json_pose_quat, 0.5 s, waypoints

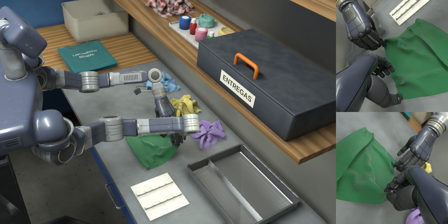R 596 -59 54, 9 2 -100, 7 100 2, 0, tips 16 44 121, 25 51 125, 5 41 122, -13 47 122, -27 49 109. L 598 85 44, 0 0 -100, -5 100 0, 54, tips 15 -12 124, 21 -81 125, 4 -81 125, -13 -81 122, -28 -83 109. Base. Camera 13 -1054 1126, 37 69 -62, 89 -45 4
{"right": {"position": [0.596, -0.059, 0.054], "rotation": [0.044, 0.035, 0.998, 0.010], "gripper": 0.000, "thumb": [0.016, 0.044, 0.121], "index": [0.025, 0.051, 0.125], "middle": [0.005, 0.041, 0.122], "ring": [-0.013, 0.047, 0.122], "little": [-0.027, 0.049, 0.109]}, "left": {"position": [0.598, 0.085, 0.044], "rotation": [0.001, 0.025, -1.000, 0.000], "gripper": 0.054, "thumb": [0.015, -0.012, 0.124], "index": [0.021, -0.081, 0.125], "middle": [0.004, -0.081, 0.125], "ring": [-0.013, -0.081, 0.122], "little": [-0.028, -0.083, 0.109]}, "base": [0.000, 0.000, 0.000]}

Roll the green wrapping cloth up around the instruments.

{"right": {"position": [0.597, -0.058, 0.054], "thumb": [0.019, 0.064, 0.111], "index": [0.019, 0.035, 0.118], "middle": [0.005, 0.038, 0.120]}, "left": {"position": [0.601, 0.082, 0.029], "rotation": [0.001, 0.026, -1.000, 0.000], "thumb": [0.015, -0.013, 0.124], "little": [-0.028, -0.084, 0.109]}}
